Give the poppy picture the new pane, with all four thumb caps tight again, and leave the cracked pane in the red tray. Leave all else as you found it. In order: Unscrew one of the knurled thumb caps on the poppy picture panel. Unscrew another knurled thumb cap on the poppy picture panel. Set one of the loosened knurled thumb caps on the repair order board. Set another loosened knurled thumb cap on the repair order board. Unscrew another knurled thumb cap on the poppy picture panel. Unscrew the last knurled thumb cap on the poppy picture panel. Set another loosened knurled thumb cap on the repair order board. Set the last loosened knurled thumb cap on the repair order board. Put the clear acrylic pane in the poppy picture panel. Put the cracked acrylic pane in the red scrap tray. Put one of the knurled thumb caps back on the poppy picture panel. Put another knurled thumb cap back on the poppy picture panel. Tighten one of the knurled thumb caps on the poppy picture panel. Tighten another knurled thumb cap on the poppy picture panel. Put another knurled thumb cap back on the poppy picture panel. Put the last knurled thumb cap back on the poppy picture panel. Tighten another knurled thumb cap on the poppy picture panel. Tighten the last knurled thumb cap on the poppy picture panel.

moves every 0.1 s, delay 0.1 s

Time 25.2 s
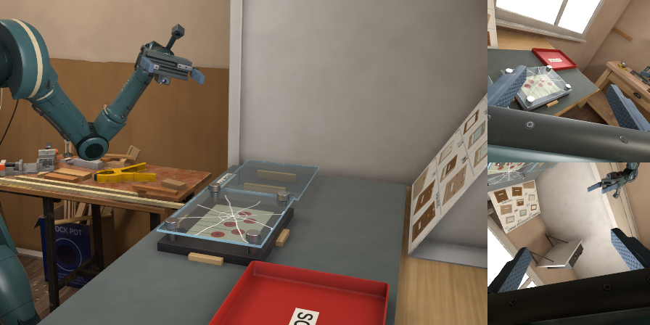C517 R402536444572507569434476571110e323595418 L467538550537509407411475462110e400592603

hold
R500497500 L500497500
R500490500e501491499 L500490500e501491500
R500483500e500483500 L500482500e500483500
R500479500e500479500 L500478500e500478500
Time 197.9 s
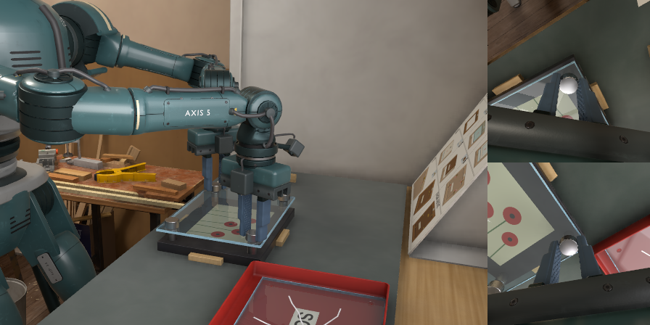C517 R509593456501600500561499421023e440535428 L490593517500600500596500529024e480542592

R500500500500559501500 L500500500500559501500e502492501
R500500500500559501500 L500500500499559501500
R500500500500559501500e499501500 L500500500499559501500
R500500500499559501500 L500500500500559501500
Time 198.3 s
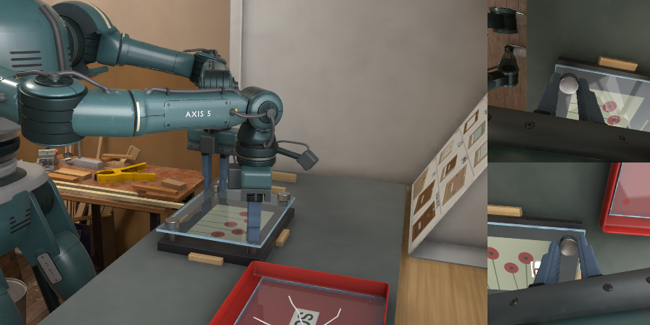C517 R509593456500600500477500403023e440536428 L490594517500600500583500444024e481540592

R500500500499559500500 L500500500500559501500
R500500500499559500500 L500500500500559501500e502491500
R500500500499559501500e499502501 L500500500500558501500
R500500500500560501500 L500500500500559500500
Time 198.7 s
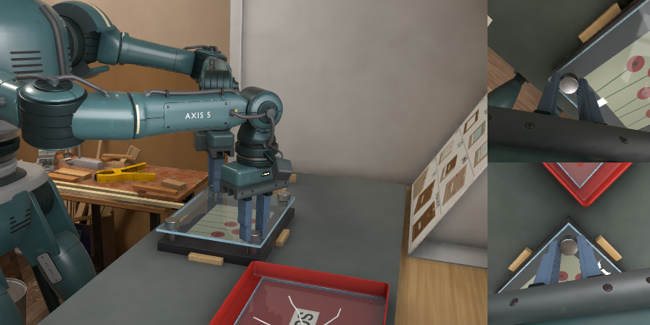C517 R509593456500600500416500446024e439537428 L490594517500600500521500402024e481537592

R500500500499560500500e499503500 L500500500499561500500
R500500500499560500500 L500500500499561501500
R500500500499557500500e500501500 L500500500500556501500
R500500500500536500500 L500500499500536500500
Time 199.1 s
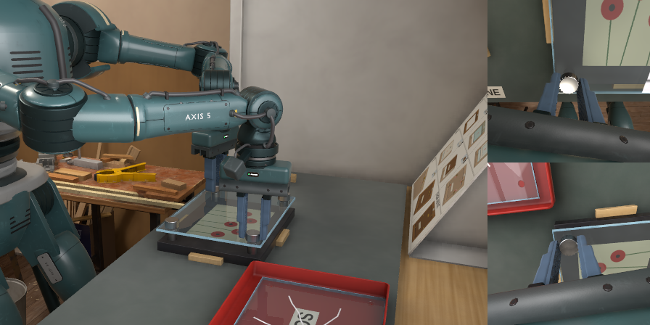C517 R509593456500600500405500530024e439539429 L490594517500600500438500421024e482535592

R500500500500514500500 L500500499500515500500
hold
hold
R500500500500500500521 L499500500499500500521
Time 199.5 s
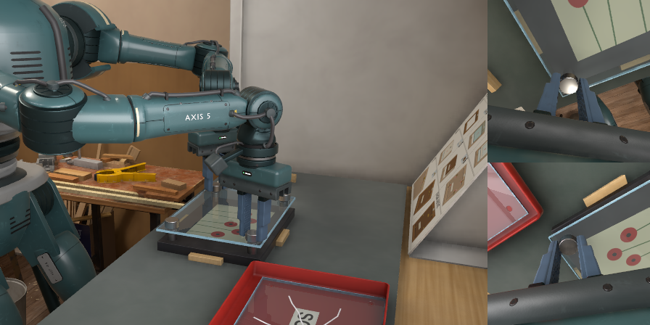C517 R509593456500600500419500559024e439539429 L490594517500600500416500445024e482535592

hold
L500500500500500500500
hold
hold
